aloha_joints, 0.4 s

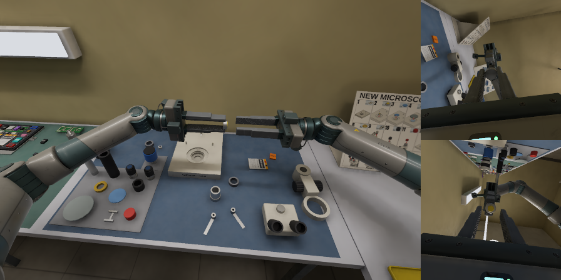R joints 64 48 -69 101 -22 41 -84, 602 -42 241, 0 100 0, -100 0 0, 46. L joints 58 42 -60 101 145 -41 16, 605 13 242, 0 -100 0, 0 0 100, 28. Torso joints 599. Base. Camera 140 7 579, 75 7 -66, 9 -100 0
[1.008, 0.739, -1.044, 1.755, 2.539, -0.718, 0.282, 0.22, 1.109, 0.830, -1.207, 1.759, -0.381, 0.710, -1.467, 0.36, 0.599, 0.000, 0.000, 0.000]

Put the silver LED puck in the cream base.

[1.004, 0.738, -1.044, 1.757, 2.535, -0.715, 0.282, 0.00, 1.110, 0.831, -1.207, 1.764, -0.382, 0.707, -1.466, 0.36, 0.599, 0.000, 0.000, 0.000]
